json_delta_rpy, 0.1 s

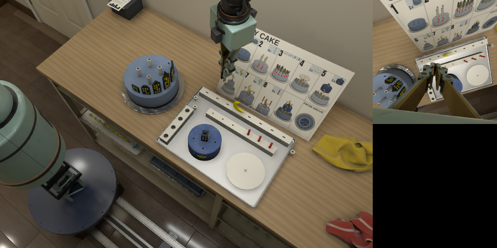R 609 -544 237, 1 -2 -100, -44 -90 1, 4. Base. Camera 18 -824 1044, 37 30 -88, 58 -81 -3

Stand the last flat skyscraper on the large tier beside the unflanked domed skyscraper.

{"arm": {"position": {"x": 0.0, "y": 20.1, "z": 5.0}, "rotation": {"roll": -0.3, "pitch": -0.2, "yaw": 7.7}, "grip": 0.03}}
